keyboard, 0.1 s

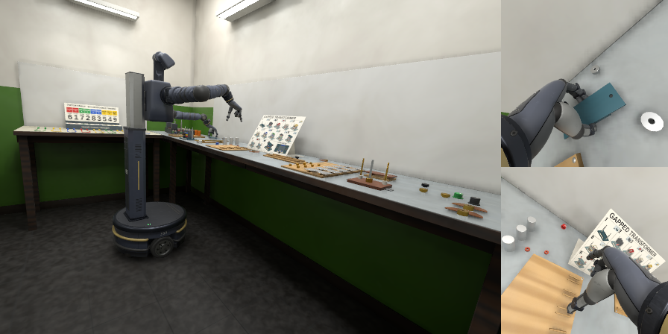R -116 -3 1705, 0 100 0, 84 0 55, 72, tips 16 -12 123, 15 105 123, 6 44 74, -10 40 66, -21 39 60. L -380 190 2414, 1 100 0, -82 1 -57, 53, tips 15 -11 124, 23 -79 126, 6 -79 125, -10 -42 56, -22 -42 51. Base. Camera 1025, 2 19 98, 100 -8 0

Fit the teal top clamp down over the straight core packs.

R> d1 w2 q1 x2 thumb -1 4 0 index -1 -4 1 L> r1 x15
